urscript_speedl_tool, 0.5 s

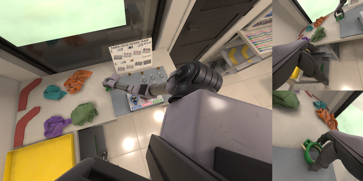R -284 899 345, 0 100 0, -99 0 16, 76, tips 15 -2 125, 24 88 126, 5 89 125, -11 40 66, -27 37 59. L -164 710 -249, 0 100 0, 78 0 -63, 96, tips 15 12 123, 26 -105 124, 5 -106 125, -16 -106 122, -40 -102 103. Base. Camera 1732, 0 95 31, 100 0 0

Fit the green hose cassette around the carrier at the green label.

speedl(in_tool([-0.001, -0.011, -0.060, 0.00, 0.00, 0.00]), a=5) # right
rq_move(108) # right
set_thumb([0.002, 0.067, -0.004]) # right
set_index([-0.003, -0.031, -0.002]) # right
set_middle([0.000, -0.037, -0.007]) # right
set_ring([0.000, 0.000, -0.011]) # right
set_little([0.001, -0.001, -0.005]) # right
speedl(in_tool([0.000, 0.000, 0.000, 0.00, 0.00, 0.00]), a=5) # left
rq_move(0) # left
set_thumb([0.000, 0.000, 0.000]) # left
set_index([0.000, 0.000, 0.000]) # left
set_middle([0.000, 0.000, 0.000]) # left
set_ring([0.000, 0.000, 0.000]) # left
set_little([0.000, 0.000, 0.000]) # left
set_base([0.000, 0.000, 0.000])
